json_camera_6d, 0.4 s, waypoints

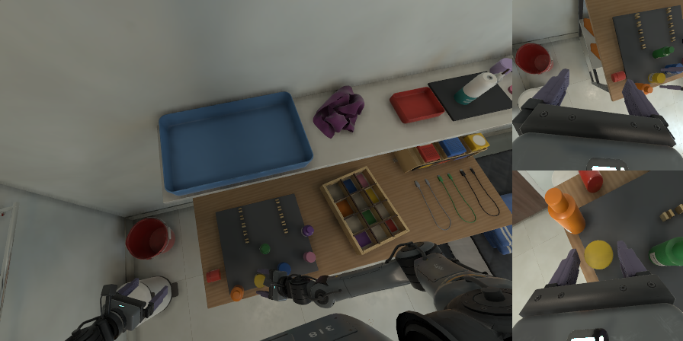R 20 450 857, -63 25 73, 5 -93 36, 67. L -336 370 666, 20 -11 97, 97 15 -18, 94. Base. Head -17 69. Camera 1036, 0 -36 -93
{"right": {"position": [0.020, 0.450, 0.857], "rotation": [-0.773, -0.265, -0.576, 0.051, -0.931, 0.360], "gripper": 0.067}, "left": {"position": [-0.336, 0.370, 0.666], "rotation": [0.121, -0.983, -0.141, 0.973, 0.146, -0.180], "gripper": 0.094}, "base": [0.000, 0.000, 0.000], "head": [-0.297, 1.200]}

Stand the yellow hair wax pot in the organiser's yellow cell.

{"right": {"position": [0.016, 0.451, 0.864], "rotation": [-0.776, -0.264, -0.573, 0.051, -0.932, 0.360], "gripper": 0.067}, "left": {"position": [-0.336, 0.370, 0.666], "rotation": [0.121, -0.983, -0.141, 0.973, 0.146, -0.181], "gripper": 0.094}, "base": [0.000, 0.000, 0.000], "head": [-0.295, 1.200]}
